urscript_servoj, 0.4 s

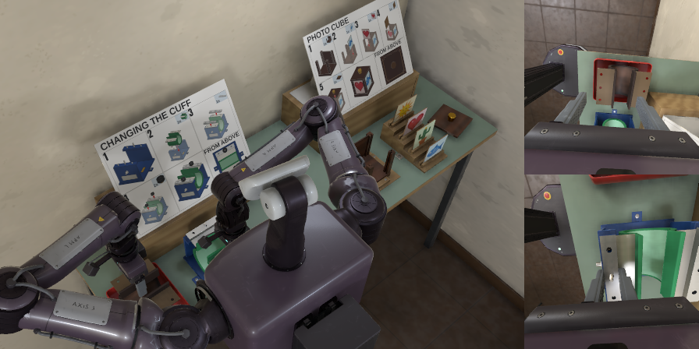R joints 91 28 -114 117 -69 -9 84, 353 -84 130, 0 0 -100, 100 5 0, 22. L joints 122 51 -121 128 -74 12 77, 377 198 261, 0 0 -100, 100 5 0, 80. Torso joints 820. Base. Camera -400 411 1572, 50 -39 -77, -59 -80 2
servoj([1.5935, 0.4908, -1.9836, 2.0422, -1.1995, -0.1653, 1.4672]) # right
rq_move(205) # right
servoj([2.1238, 0.8856, -2.1077, 2.2416, -1.2860, 0.2061, 1.3400]) # left
rq_move(70) # left
set_torso([0.820])
set_base([0.000, 0.000, 0.0000])

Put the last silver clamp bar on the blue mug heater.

servoj([1.5913, 0.4902, -1.9858, 2.0415, -1.1979, -0.1680, 1.4667]) # right
rq_move(177) # right
servoj([2.1245, 0.8861, -2.1072, 2.2431, -1.2866, 0.2064, 1.3408]) # left
set_base([0.000, 0.000, -0.0001])
